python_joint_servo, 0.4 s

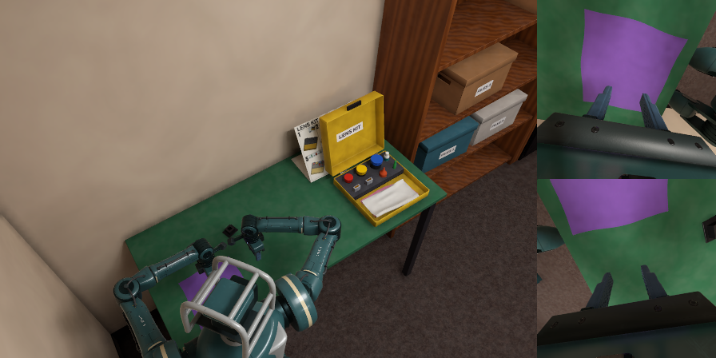R joints 82 57 -85 114 85 -90 -33, 414 -235 137, 0 0 -100, 100 1 0, 50. L joints 95 8 -100 92 95 -81 -6, 412 -34 136, -1 2 -100, -100 -1 1, 50. Torso joints 434. Base. Camera -505 93 1764, 58 -27 -77, -49 -87 -7
right.servo_j([1.436, 0.989, -1.487, 1.994, 1.489, -1.576, -0.581])
right.gripper.move(0.050)
left.servo_j([1.659, 0.144, -1.747, 1.613, 1.656, -1.420, -0.105])
left.gripper.move(0.050)
torso.move(0.434)
base.move(0.000, 0.000, 0.000)

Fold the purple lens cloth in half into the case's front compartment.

right.servo_j([1.435, 0.990, -1.487, 1.994, 1.489, -1.576, -0.583])
left.servo_j([1.659, 0.143, -1.747, 1.611, 1.656, -1.421, -0.104])
base.move(0.000, 0.009, 0.000)
